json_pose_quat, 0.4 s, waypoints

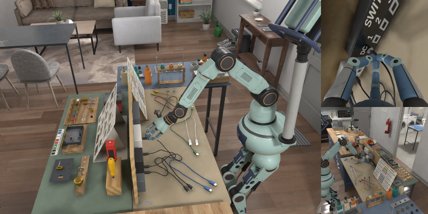R 660 50 946, 73 -4 -68, -68 4 -73, 2, tips 0 -4 145, 8 8 148, -8 9 147. Base. Camera 706 1237 1965, -9 -82 -57, -99 12 -2
{"arm": {"position": [0.660, 0.050, 0.946], "rotation": [0.274, -0.628, 0.666, -0.292], "gripper": 0.002, "thumb": [0.000, -0.004, 0.145], "index": [0.008, 0.008, 0.148], "middle": [-0.008, 0.009, 0.147]}, "base": [0.000, 0.000, 0.000]}

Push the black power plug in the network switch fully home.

{"arm": {"position": [0.674, 0.049, 0.949], "rotation": [0.277, -0.627, 0.665, -0.296], "gripper": 0.054, "thumb": [0.000, 0.027, 0.119], "index": [-0.033, -0.019, 0.102], "middle": [0.031, -0.018, 0.102]}}
